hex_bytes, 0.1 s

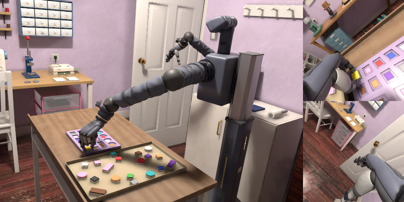R 186 303 1963, 0 100 0, -74 0 68, 96, tips 15 -12 123, 21 106 124, 4 106 125, -13 107 122, -28 104 102. L -244 584 1074, 0 100 0, 82 0 58, 12, tips 15 -28 124, 15 -64 126, 6 -45 63, -10 -43 56, -22 -42 51. Camera 616, 2 30 95, 100 -8 0

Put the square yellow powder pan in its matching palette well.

8008008008008008000008008008008008008008008008008008008008008008008008007F6800800800DBC7FF81E8018007ED7FE800800800800800800800800800
